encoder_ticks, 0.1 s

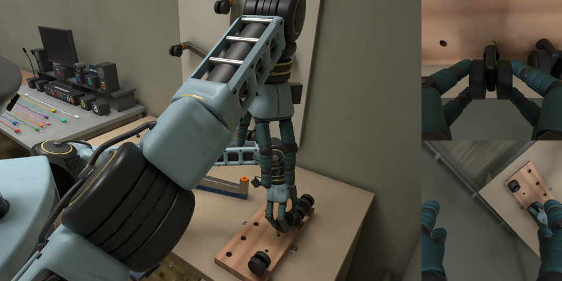R joints 131 -14 -101 27 -51 115 136, 475 35 459, 0 0 -100, 0 100 0, 112, tips 19 -66 131, 19 66 131, -19 66 131, -19 -66 131. L joints 70 29 -59 53 -109 83 57, 648 241 96, 16 -18 -97, 77 64 1, 36, tips 19 25 130, 19 -27 131, -19 -27 131, -19 26 130. Torso joints 681. Base. Camera 304 -368 715, 18 87 -46, 98 -20 -1
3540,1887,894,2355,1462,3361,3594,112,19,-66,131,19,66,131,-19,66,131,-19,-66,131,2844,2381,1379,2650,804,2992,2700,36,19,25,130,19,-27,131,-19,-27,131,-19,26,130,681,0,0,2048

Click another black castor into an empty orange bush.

3541,1886,894,2354,1462,3361,3594,112,19,-66,131,19,66,131,-19,66,131,-19,-66,131,2819,2488,1398,2831,843,3054,2709,21,19,-5,116,19,19,104,-19,19,104,-19,-18,105,681,0,0,2048
